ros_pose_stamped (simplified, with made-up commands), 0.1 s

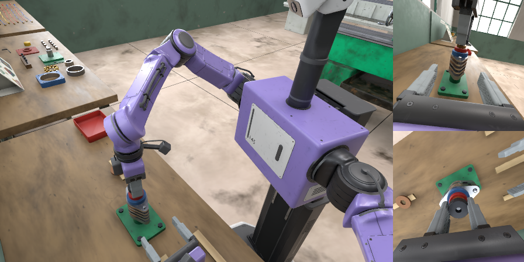R 524 -34 166, 0 -1 -100, -1 100 -1, 37. L 490 93 110, 28 -96 0, -96 -28 0, 83. Base. Camera 566 435 718, -33 -71 -62, -92 39 4
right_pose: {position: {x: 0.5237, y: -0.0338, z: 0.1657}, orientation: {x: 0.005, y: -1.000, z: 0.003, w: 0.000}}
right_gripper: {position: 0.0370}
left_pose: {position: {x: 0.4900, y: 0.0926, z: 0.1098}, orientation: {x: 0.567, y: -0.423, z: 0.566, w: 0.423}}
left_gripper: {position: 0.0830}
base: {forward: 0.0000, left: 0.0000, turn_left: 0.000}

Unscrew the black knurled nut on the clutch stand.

right_pose: {position: {x: 0.5242, y: -0.0327, z: 0.1680}, orientation: {x: 0.367, y: -0.930, z: 0.001, w: 0.004}}
right_gripper: {position: 0.0000}
left_pose: {position: {x: 0.4902, y: 0.0928, z: 0.1097}, orientation: {x: 0.567, y: -0.423, z: 0.566, w: 0.424}}
base: {forward: 0.0001, left: 0.0000, turn_left: 0.000}
